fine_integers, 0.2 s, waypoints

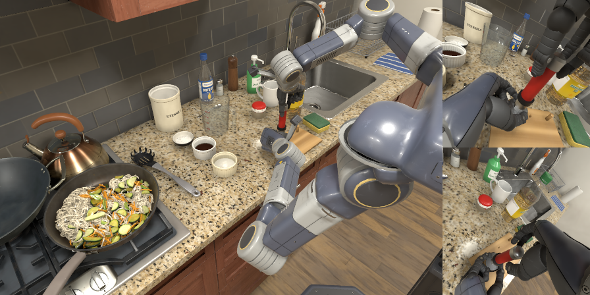R 503 -100 184, 0 -1 -100, 45 -89 1, 36, tips 15 21 125, 24 72 125, 6 73 126, -10 41 66, -21 39 59. L 503 -93 79, 23 -84 -49, -97 -26 -1, 16, tips 18 -25 125, 17 -69 125, 6 -43 73, -9 -40 64, -21 -40 58. Base. Camera -38 622 759, 60 -48 -64, -66 -75 -4
50347,-9953,18410,30509,7234,50,3624,1457,2135,12462,2402,7228,12501,623,7289,12565,-982,4058,6587,-2113,3942,5895,50325,-9339,7906,18059,-13958,10692,1583,1820,-2516,12486,1651,-6869,12526,650,-4330,7319,-949,-4011,6435,-2086,-3969,5798,0,0,0

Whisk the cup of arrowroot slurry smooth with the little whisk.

50326,-9971,17052,30507,7255,35,3645,1472,2137,12467,2391,7284,12495,619,7281,12568,-984,4057,6591,-2093,3969,5864,50445,-9211,7226,18214,-13927,10557,1531,1528,-2652,12453,1475,-6905,12521,649,-4334,7245,-957,-4058,6377,-2057,-3971,5812,-8,-12,1
